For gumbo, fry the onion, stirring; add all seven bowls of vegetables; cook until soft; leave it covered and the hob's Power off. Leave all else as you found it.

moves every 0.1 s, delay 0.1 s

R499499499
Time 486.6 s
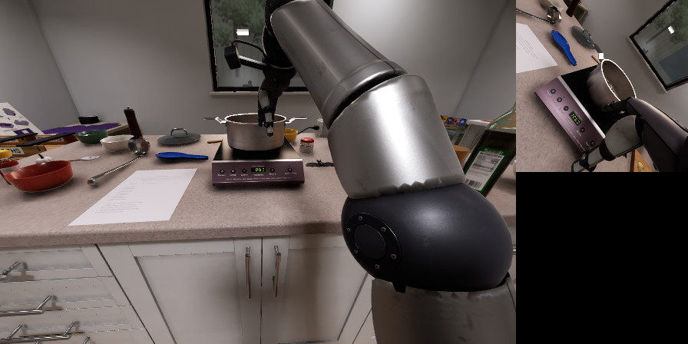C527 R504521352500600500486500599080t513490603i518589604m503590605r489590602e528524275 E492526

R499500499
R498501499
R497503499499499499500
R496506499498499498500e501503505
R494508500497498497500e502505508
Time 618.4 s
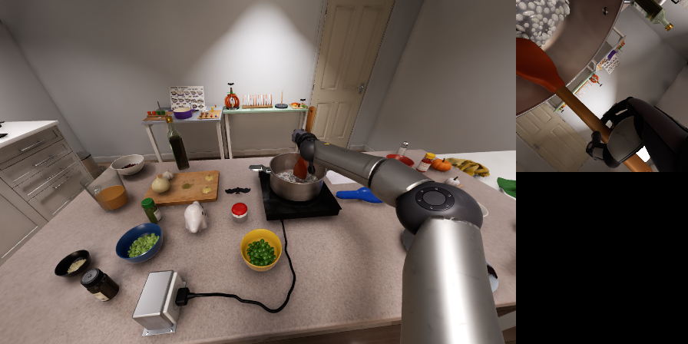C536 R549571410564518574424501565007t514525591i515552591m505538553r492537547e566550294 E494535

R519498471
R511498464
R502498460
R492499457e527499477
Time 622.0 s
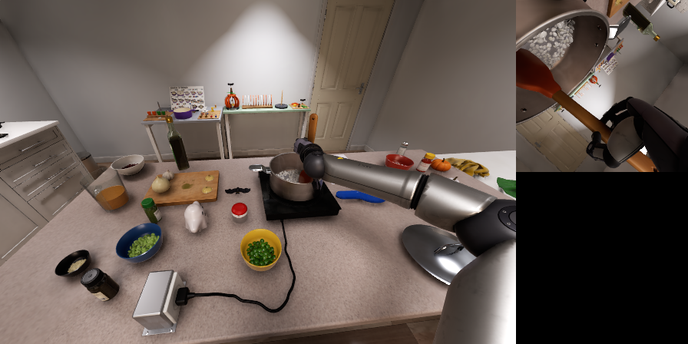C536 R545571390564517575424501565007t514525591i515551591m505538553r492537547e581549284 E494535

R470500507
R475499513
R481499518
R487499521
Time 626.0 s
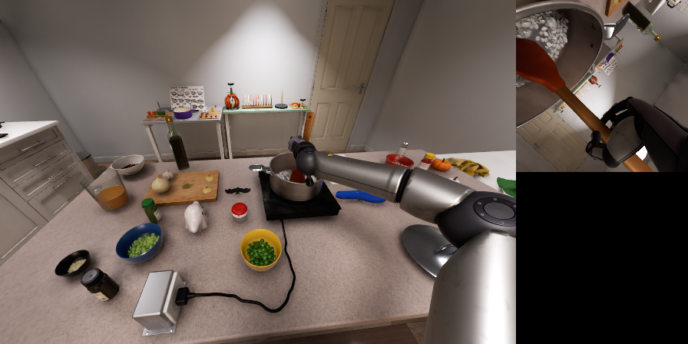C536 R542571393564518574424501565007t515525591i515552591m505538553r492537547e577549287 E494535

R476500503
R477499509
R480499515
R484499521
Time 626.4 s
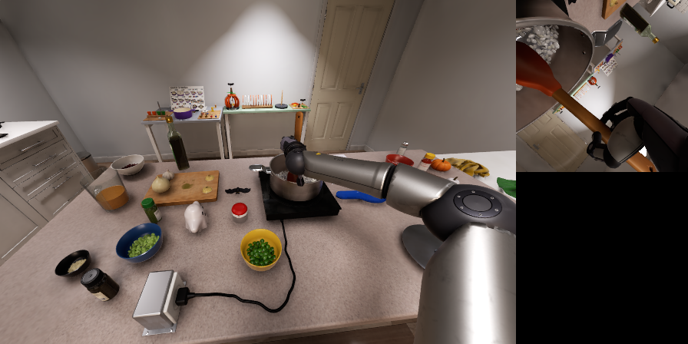C536 R535571395565518574424501565007t514525591i515552591m505538553r492537547e572548290 E494535

R490499526
R497499530
R505498532
R514498532
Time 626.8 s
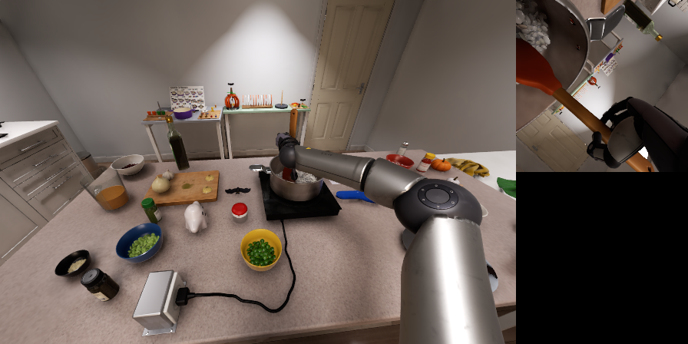C536 R532571403565518574424501565007t514525591i515552591m505538553r492537547e565549294 E494535

R521499531
R529498526
R535499520
R539498510e513509499
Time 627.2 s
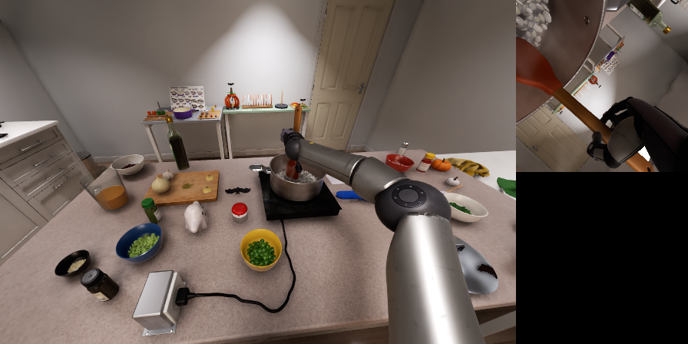C536 R539571413564518574424501565007t514525591i515552591m505538553r492537547e560552298 E494535

R542498501
R540497489
R536498479
R527498468
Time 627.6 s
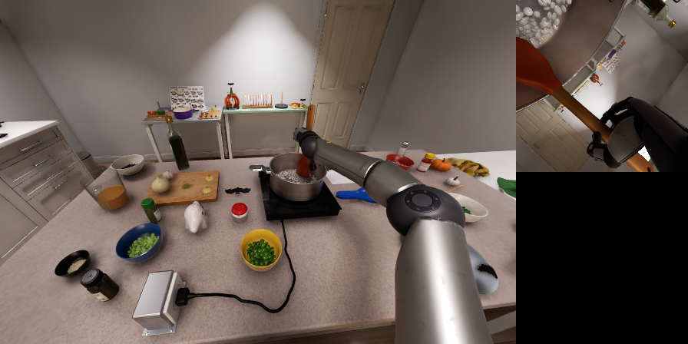C536 R552571413564518574424501565007t514525591i515552591m505538553r492537547e565554296 E494535

R518499461
R507498455
R496498452
R485498452
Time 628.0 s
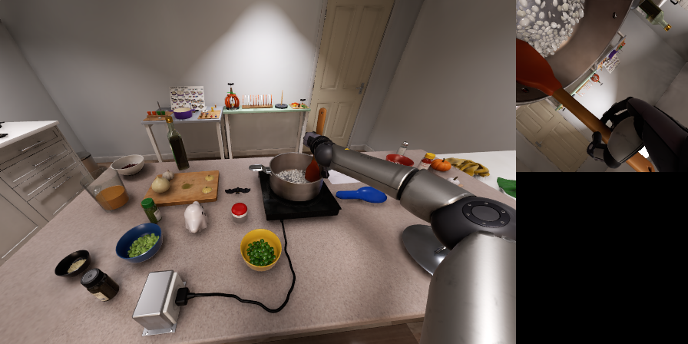C536 R558571404564518575424501565007t514525591i515552591m505538553r492537547e577552289 E494535

R475499455
R466499461
R460499468
R455499477t504523485
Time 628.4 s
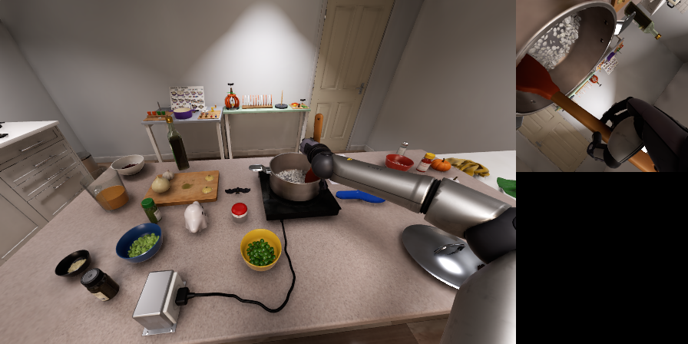C536 R550571389564518575424500565007t514525591i515552591m505538553r492537547e584551282 E494535

R453500487e482493513
R453500498
R455500509
R461499520
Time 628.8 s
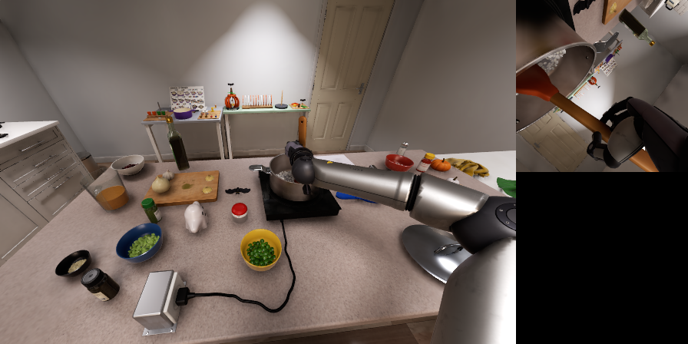C536 R537571385564517574424501565007t514525591i515552591m505538553r492537547e580549285 E494535

R468499529
R477499537
R487499542
R498499545
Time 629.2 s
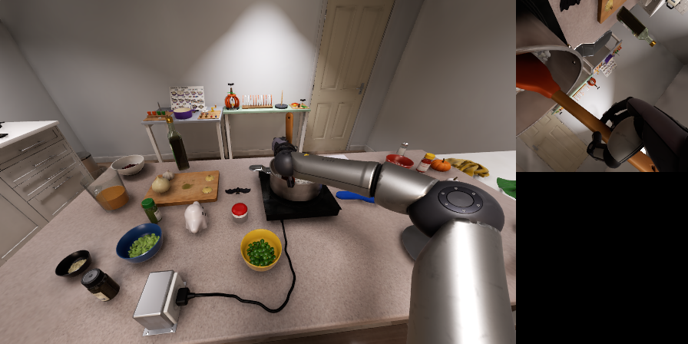C536 R528572394565518574425501566007t514525591i515552591m505538553r492537547e568548292 E494535

R508499545
R520499541
R530498536
R538498527e501514505
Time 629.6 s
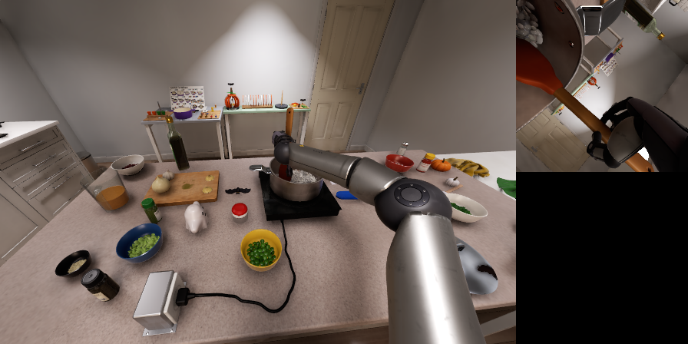C536 R530572408565518574425501566007t514525590i515552591m505538553r492537547e560551297 E494535

R541498518e509512501
R541498506
R539498496
R535498486
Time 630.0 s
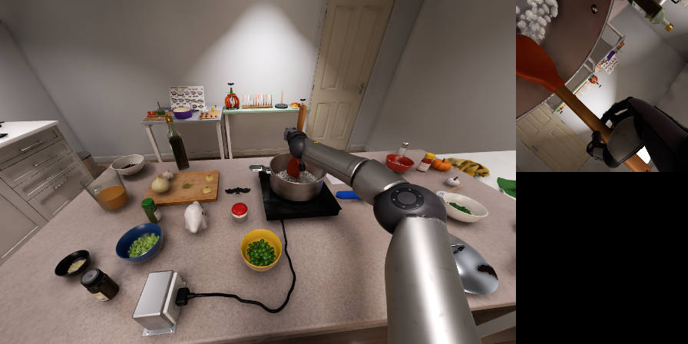C536 R543571414564518574424501565007t515525590i515552591m505538553r492537547e561554298 E494535

R529498479
R521498473
R512499469
R503499467
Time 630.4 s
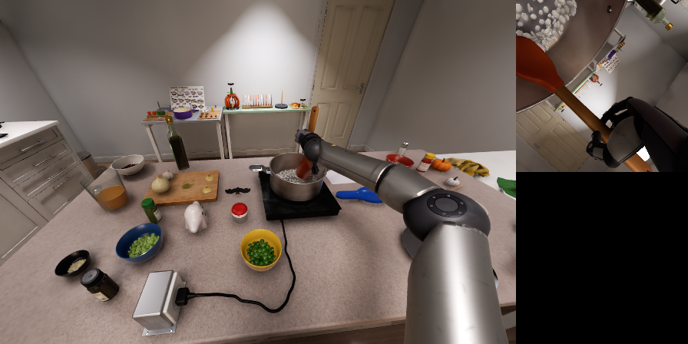C536 R551571409564518574424501565007t515525590i515552591m505538553r492537547e570553294 E494535

R496499466
R489498468
R483498472
R479499477
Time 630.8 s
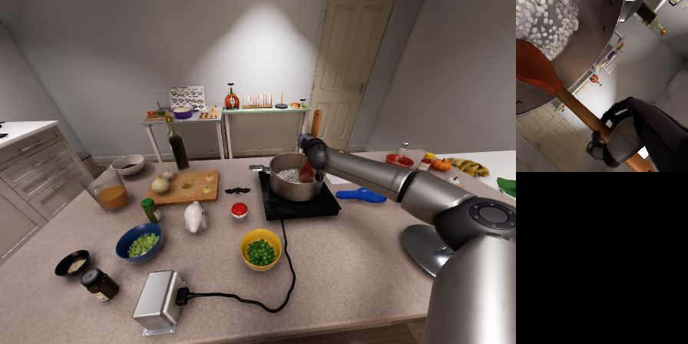C536 R551571398564518575424501565007t515525590i515552591m505538553r492537547e578552288 E494535

R476499483
R475499489
R476499494
R478499500
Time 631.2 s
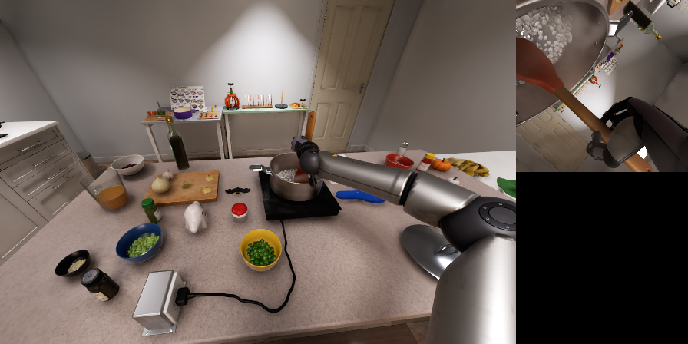C536 R545571394564518575424501565007t515525590i515552591m505538553r492537547e579551287 E494535

R480500504
R483499508
R487499511
R491499513
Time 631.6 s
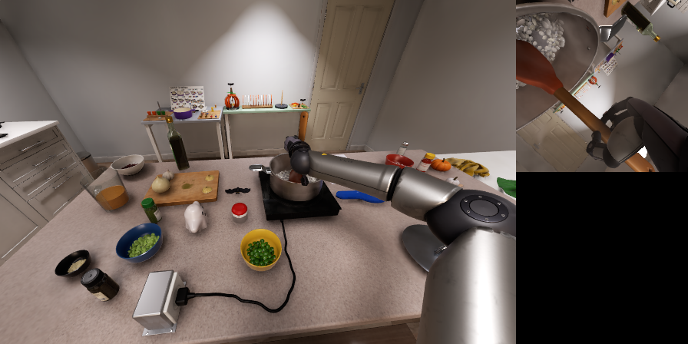C536 R539571395564518574424501565007t515525590i515552591m505538553r492537547e574550289 E494535

R494499514e490505509
R497498510
hold
hold
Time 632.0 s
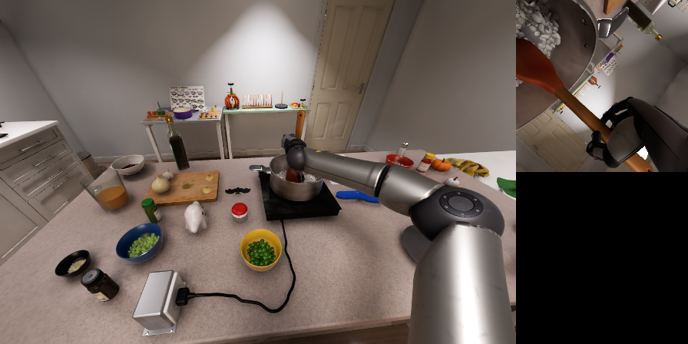C536 R537571399564518574424501565007t515525590i515552591m505538553r492537547e571551292 E494535

hold
R498499499
hold
hold
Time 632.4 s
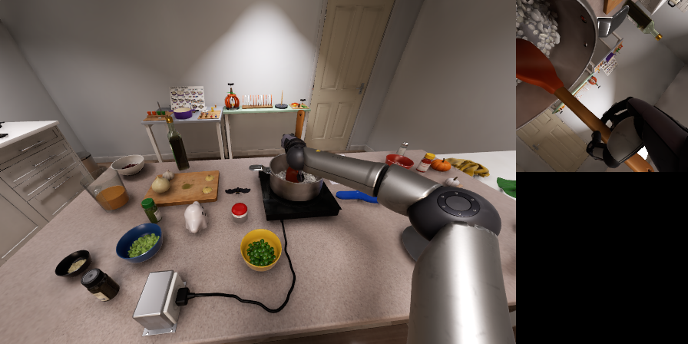C536 R537571399564518574424501565007t515525590i515552591m505538553r492537547e571551293 E494535

hold
hold
hold
hold
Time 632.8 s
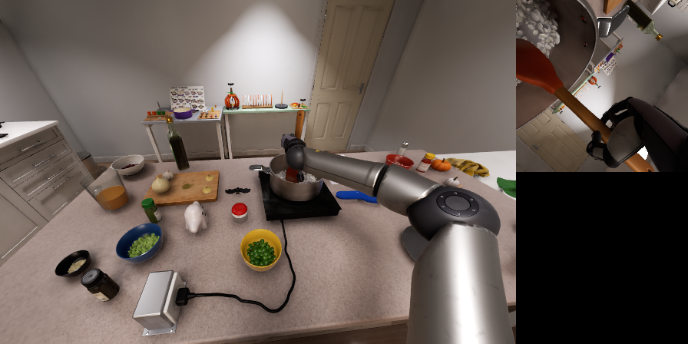C536 R537571400564518574424501565007t515525590i515552591m505538553r492537547e570551293 E494535

R501499503
R503499508
R505499512
R507498513
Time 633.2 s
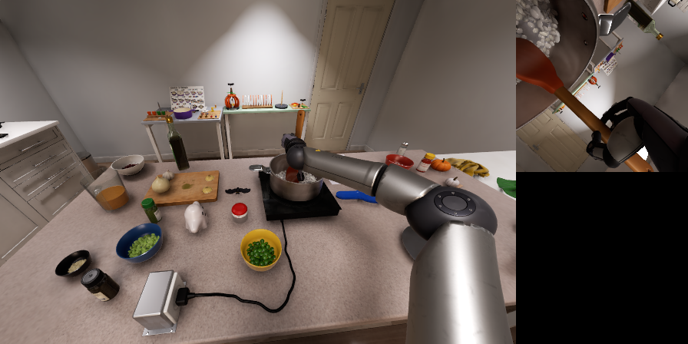C536 R538572401564518574424501565007t515525590i515552591m505538553r492537547e570551293 E494535

R509498511
R511498509
R513499507
R515499505
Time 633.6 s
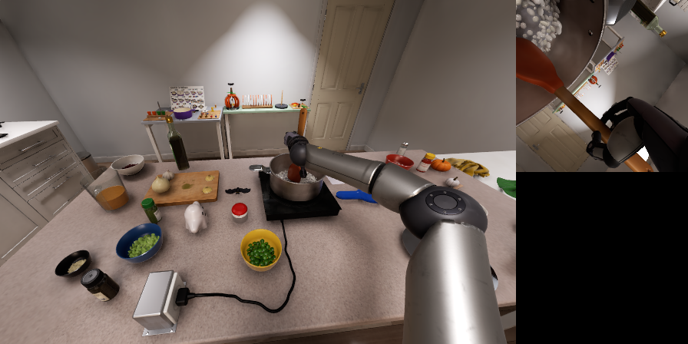C536 R541571405564518574424501565007t515525590i515552591m505538553r492537547e569552294 E494535

R516499501
R516498497
R515498493
R514498489
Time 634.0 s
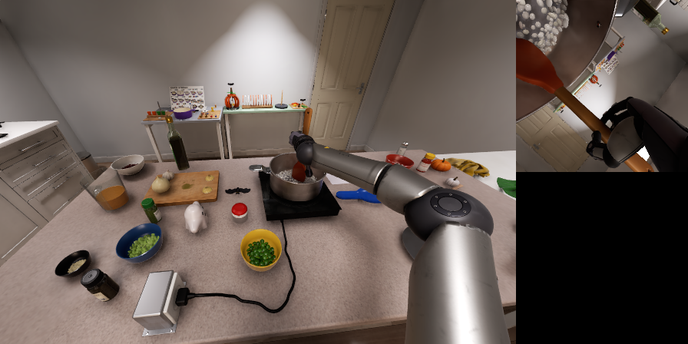C536 R545572406564518574424501565007t515525590i515552591m505538553r492537547e570553293 E494535

R511498485
R509498481
R504499477
R499499474
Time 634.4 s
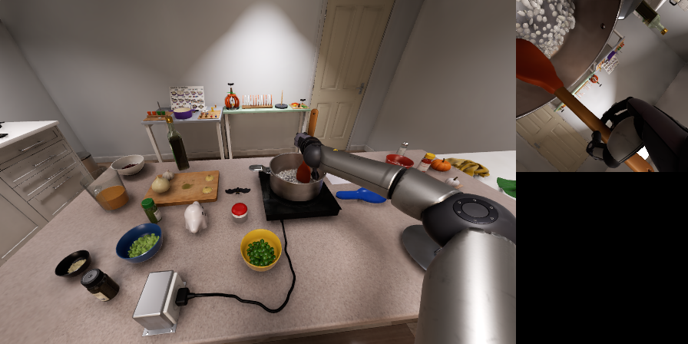C536 R550571401564518574424501565007t515525590i515552591m505538553r492537547e575552290 E494535

R493499473
R487499473
R480499475
R474499478
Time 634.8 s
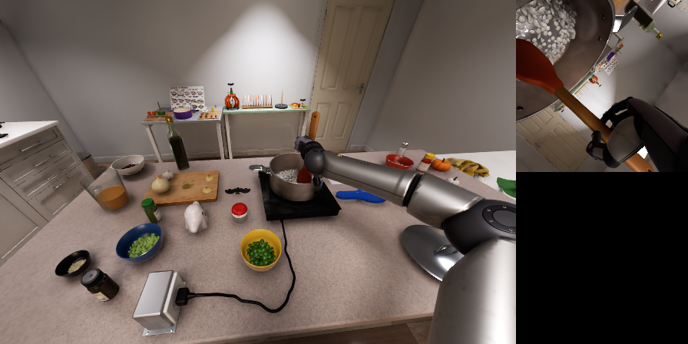C536 R548571394564518575424501565007t515525590i515552591m505538553r492537547e580551286 E494535

R469498483
R466499489e488497508
R465499498
R465500507
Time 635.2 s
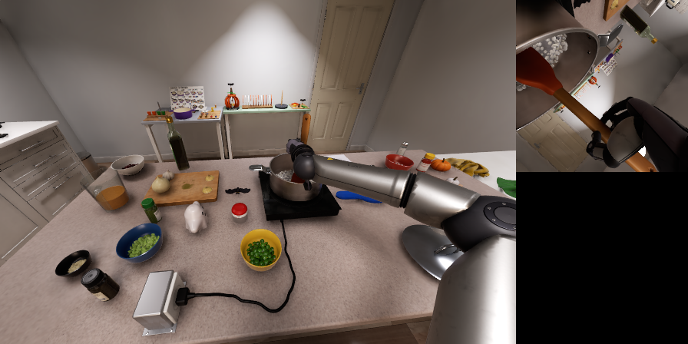C536 R539571389564518574424501565007t515525590i515552591m505538553r492537547e579550287 E494535

R468499517
R472499524
R480499532
R489499538
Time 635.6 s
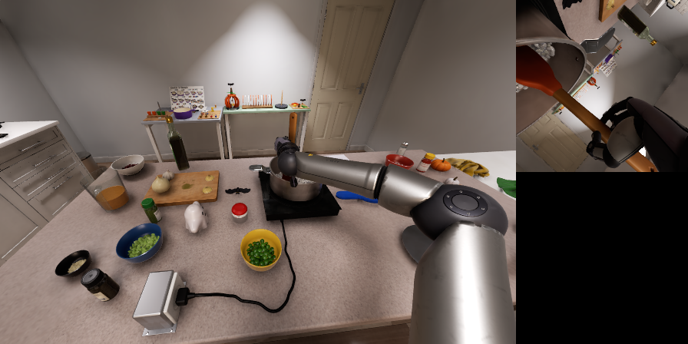C536 R530571393565518574424501565007t515525591i515552591m505538553r492537547e570549292 E494535

R501499542
R511499543
R522499540
R532498535
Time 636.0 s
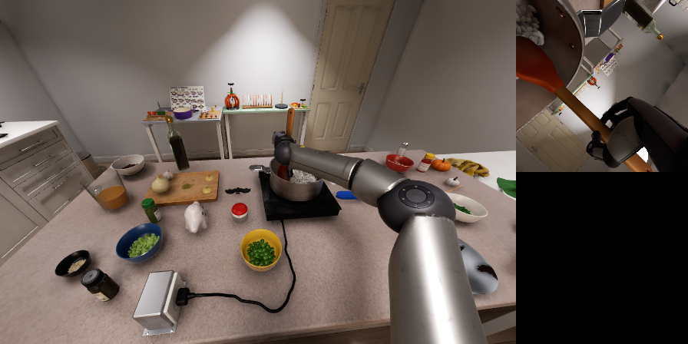C536 R530572407565518574425501566007t515525591i515552591m505538553r492537547e561552297 E494535

R539498526
R544498517
R546498506e519507496
R545498495e529504490
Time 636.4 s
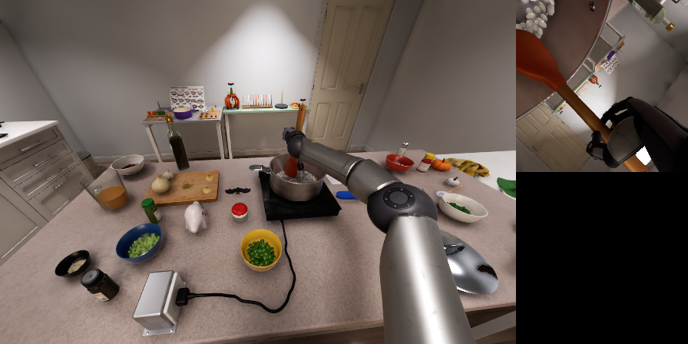C536 R542572416564518574424501565007t515525590i515552591m505538553r492537547e559555299 E494535

R541498484
R535498474
R526498465
R517498459
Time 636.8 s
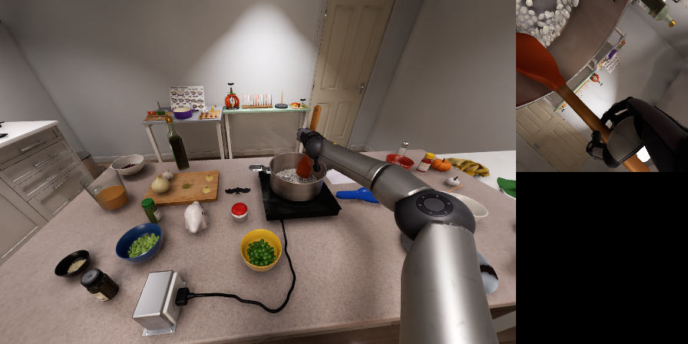C536 R555571412564518574424501565007t515525590i515552591m505538553r492537547e569555295 E494535

R506498454
R496498452
R485499452
R475499455
